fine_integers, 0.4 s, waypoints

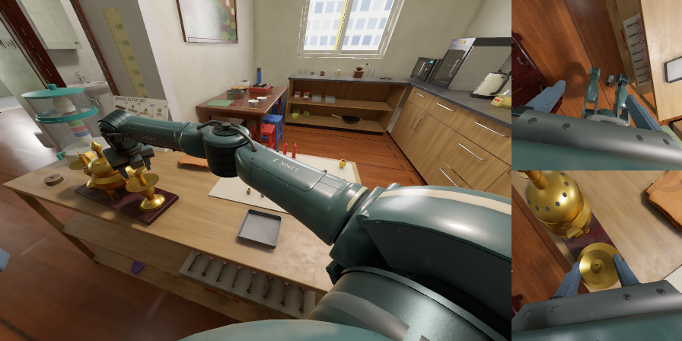R 711 -13 180, 47 8 -88, 16 -99 0, 57. L 314 160 356, 0 0 -100, 0 -100 0, 110. Base. Head -37 36. Camera 99 -53 518, 65 -49 -59, -60 -80 0
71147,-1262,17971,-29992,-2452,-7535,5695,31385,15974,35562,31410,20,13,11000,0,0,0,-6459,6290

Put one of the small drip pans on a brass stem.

71147,-1262,17972,-29992,-2452,-7535,6995,31418,15980,35545,31410,20,6,11000,5,1,0,-6437,6292
